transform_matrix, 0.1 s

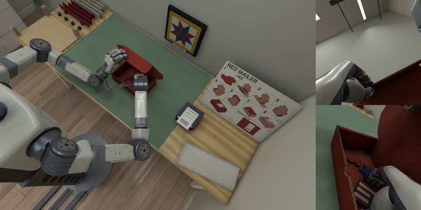R 585 -118 817, 1 0 -100, 73 68 1, 67, tips 14 6 124, 21 88 125, 4 89 125, -13 89 122, -27 90 109. L 610 -16 1003, 95 -30 -6, -6 1 -100, 0, tips 15 -43 124, 20 -56 126, 4 -58 126, -13 -58 122, -30 -54 110. Base. Camera 178 -510 1837, 34 20 -92, 60 -80 5
right matrix: -0.681 0.733 0.012 0.585 0.733 0.681 0.000 -0.118 -0.008 0.009 -1.000 0.817; gripper: 0.067; thumb: 0.014 0.006 0.124; index: 0.021 0.088 0.125; middle: 0.004 0.089 0.125; ring: -0.013 0.089 0.122; little: -0.027 0.090 0.109
left matrix: -0.295 -0.056 0.954 0.610 -0.955 0.010 -0.295 -0.016 0.006 -0.998 -0.056 1.003; gripper: 0.000; thumb: 0.015 -0.043 0.124; index: 0.020 -0.056 0.126; middle: 0.004 -0.058 0.126; ring: -0.013 -0.058 0.122; little: -0.030 -0.054 0.110
base: 0.000 0.000 0.000

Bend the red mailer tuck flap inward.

right matrix: -0.680 0.734 0.000 0.584 0.734 0.680 0.000 -0.119 0.000 0.000 -1.000 0.805; thumb: 0.017 0.006 0.124; middle: 0.003 0.088 0.126; little: -0.027 0.091 0.108
left matrix: -0.296 -0.041 0.954 0.615 -0.955 0.004 -0.296 -0.016 0.008 -0.999 -0.040 0.989; thumb: 0.017 -0.042 0.124; index: 0.021 -0.058 0.126; ring: -0.013 -0.059 0.122; little: -0.030 -0.056 0.110
